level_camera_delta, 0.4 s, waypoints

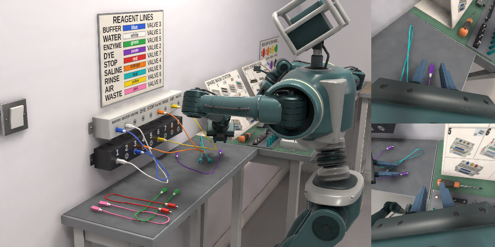R 305 477 2079, -57 82 7, 12 0 99, 30. L 150 600 1932, 5 68 73, 100 0 -7, 31. Base. Camera 1516, 0 26 96, 100 -1 0

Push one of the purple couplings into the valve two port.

R500500500 L503550500501501501500
